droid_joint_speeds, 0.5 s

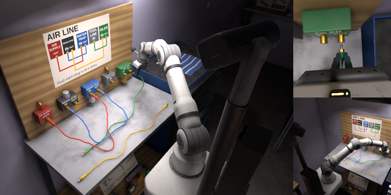R joints 37 53 63 14 50 -44, 685 -413 132, 32 0 -95, -1 -100 0, 13. Torso joints 590. Base. Camera -149 662 975, 45 -65 -61, -80 -60 5

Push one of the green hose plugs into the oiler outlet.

[-0.05, 0.15, -0.30, -0.06, 0.14, 0.11, 1.00, 0.000, 0.000, 0.000, 0.000]
